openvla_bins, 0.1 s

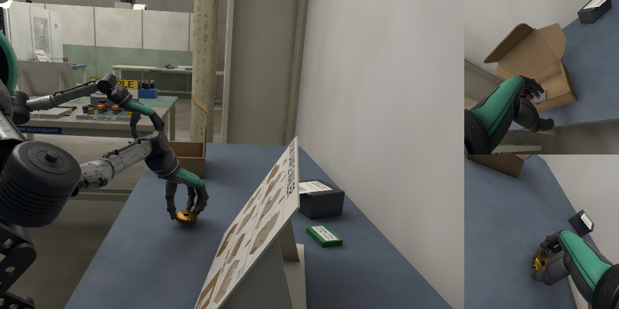R -126 145 980, -2 96 27, 67 -18 72, 43, tips 16 16 125, 22 69 125, 3 77 126, -12 71 122, -28 70 109. L -297 -65 1328, 7 95 31, -94 17 -30, 63, tips 16 -8 124, 21 -86 126, 4 -85 126, -13 -86 121, -28 -88 109. Base. Camera 1232, 6 -97 -26

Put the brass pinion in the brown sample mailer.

129 115 124 128 128 128 74 128 128 128 128 128 128 128 128 128 128 128 128 128 128 128 128 128 128 128 128 128 167 128 128 128 128 128 128 128 128 128 128 128 128 128 128 128 128 128 128
